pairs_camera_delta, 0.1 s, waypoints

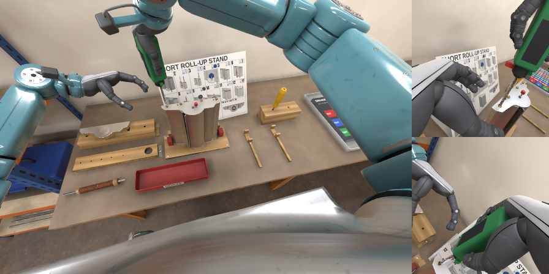R -139 -189 400, -3 53 85, -53 -73 43, 36, tips 14 20 124, 24 70 125, 6 71 125. L -219 -127 476, 82 50 27, -31 80 -52, 74, tips 15 -3 125, 24 -92 125, 7 -92 125. Base. Camera 627, 0 -55 -84

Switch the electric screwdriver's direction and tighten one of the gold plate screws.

R: position x=+0 y=+4 z=+7 rotation rx=-0.2 ry=+0.3 rz=-0.2 grip=-14 thumb thumb_x=+3 thumb_y=+31 thumb_z=-9 index index_x=-2 index_y=-17 index_z=-5 middle middle_x=-1 middle_y=-15 middle_z=-5 | L: position x=+0 y=-1 z=+1 grip=-1 thumb thumb_x=+0 thumb_y=+0 thumb_z=+0 index index_x=+0 index_y=-1 index_z=+0 middle middle_x=+0 middle_y=+0 middle_z=+0 | base forward=+0 left=+0 turn_left=+0.0
